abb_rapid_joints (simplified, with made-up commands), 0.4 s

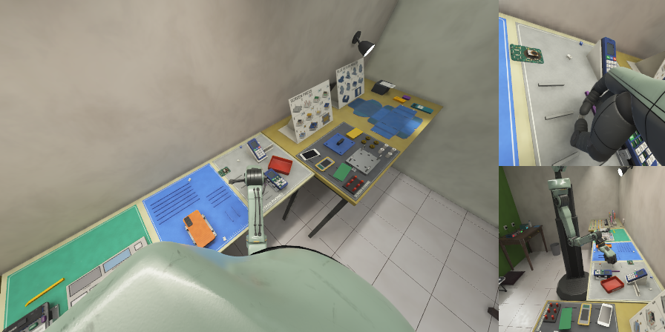R joints -42 6 110 -3 -80 6, 470 360 36, 0 1 -100, 81 58 0, 2, tips 22 40 129, 24 69 131, 8 54 76, -14 51 68. Torso joints 614. Base. Head 40 52. Camera 88 49 805, 47 40 -78, 64 -76 0
MoveAbsJ [-41.9,6.5,110.1,-3.5,-79.6,5.9], v10, fine, tool0;
g_MoveTo 2.0;
Set_thumb [22.5,40.5,128.9];
Set_index [24.4,69.5,131.3];
Set_middle [8.3,53.6,75.9];
Set_ring [-13.5,50.9,67.9];
Set_torso [613.7];
Set_base [0.0,0.0,0.0];
Set_head [40.1,51.6];

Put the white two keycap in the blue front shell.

MoveAbsJ [-40.4,8.1,110.1,-12.8,-83.2,19.4], v150, fine, tool0;
g_MoveTo 0.0;
Set_thumb [23.2,46.3,126.0];
Set_index [25.2,64.5,128.2];
Set_middle [8.3,53.7,75.8];
Set_ring [-13.5,51.0,67.8];
Set_base [0.1,0.0,0.0];
